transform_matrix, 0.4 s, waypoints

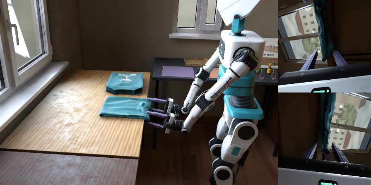R 585 -73 781, 99 6 16, -16 -1 99, 63. L 574 127 780, 97 5 23, 23 1 -97, 63. Base. Camera 426 1749 1651, 11 -91 -39, -99 -13 2
right matrix: -0.059 -0.160 0.985 0.585 0.998 -0.010 0.058 -0.073 0.001 0.987 0.160 0.781; gripper: 0.063
left matrix: 0.052 0.227 0.973 0.574 -0.999 0.011 0.051 0.127 0.001 -0.974 0.227 0.780; gripper: 0.063
base: 0.000 0.000 0.000

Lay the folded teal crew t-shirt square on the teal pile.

right matrix: -0.059 -0.173 0.983 0.579 0.998 -0.009 0.058 -0.074 -0.001 0.985 0.173 0.782; gripper: 0.062
left matrix: 0.053 0.238 0.970 0.566 -0.999 0.012 0.051 0.128 0.000 -0.971 0.239 0.782; gripper: 0.062
